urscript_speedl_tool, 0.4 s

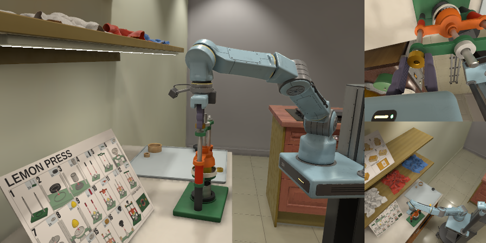R 59 192 853, 1 100 -1, 18 1 98, 29. Base. Camera 495, 0 22 98, 100 -1 0

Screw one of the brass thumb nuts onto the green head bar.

speedl(in_tool([-0.001, 0.002, 0.000, 0.00, 0.00, 0.03]), a=5)
rq_move(173)
set_base([0.000, 0.000, 0.000])
